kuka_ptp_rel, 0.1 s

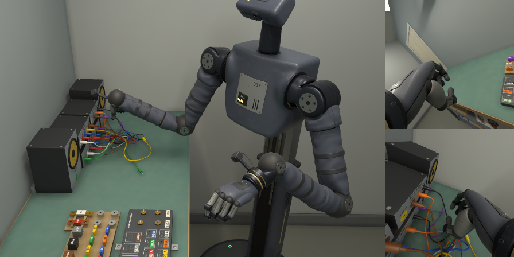R joints 10 17 38 99 -46 -103 86, 306 -651 138, 4 -35 -94, -74 -64 21, 10, tips 17 29 106, 18 65 108, 7 44 71, -10 41 61, -22 39 56. L joints 2 27 -2 134 8 -62 23, 526 259 265, 58 0 -82, -82 0 -58, 9, tips 18 -30 106, 18 -65 108, 7 -43 74, -10 -40 66, -21 -39 59. Torso joints 833. Base. Camera 1036 760 929, -57 -66 -48, -76 64 2

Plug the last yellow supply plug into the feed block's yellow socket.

R: PTP_REL {A1 0.54, A2 -2.90, A3 2.04, A4 0.10, A5 -2.63, A6 -1.94, A7 5.54}
R: GRIP(9.7)
R: SET_little({little_x 0.9, little_y -0.2, little_z 1.3})
L: PTP_REL {A1 -0.26, A2 0.00, A3 0.09, A4 0.37, A5 -0.10, A6 -0.05, A7 0.04}
